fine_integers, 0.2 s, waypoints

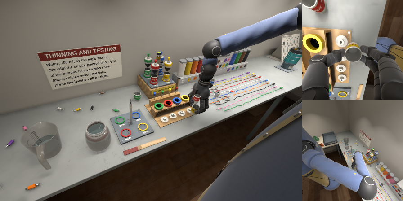R 534 -376 88, 1 -1 -100, -99 14 -1, 37, tips 0 -30 176, 15 30 178, -15 29 178. Base. Camera 154 287 695, 60 -49 -63, -58 -81 7
53443,-37573,8791,20642,-23674,238,3724,0,-3044,17624,1517,2995,17799,-1517,2865,17787,0,0,0

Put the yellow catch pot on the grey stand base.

55087,-31399,9657,20684,-23722,126,2228,0,-2196,17359,1517,2146,17605,-1517,2254,17656,-4,3,3
